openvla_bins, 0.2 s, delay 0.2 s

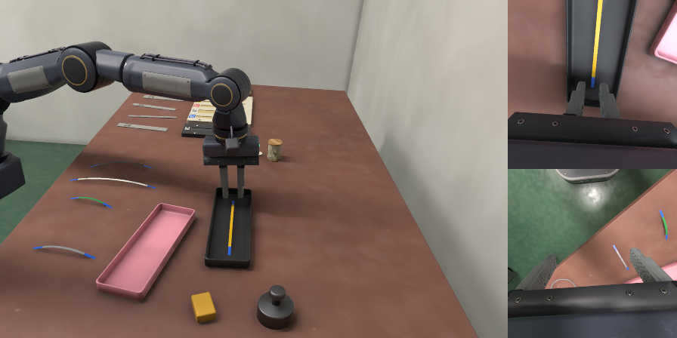R -467 -33 633, -7 88 48, 60 -35 72, 110. L -44 47 891, 1 89 46, -100 1 1, 20. Camera 505, 6 -88 -48

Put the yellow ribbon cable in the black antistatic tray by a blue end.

128 128 128 128 128 128 255 116 104 120 132 124 136 47
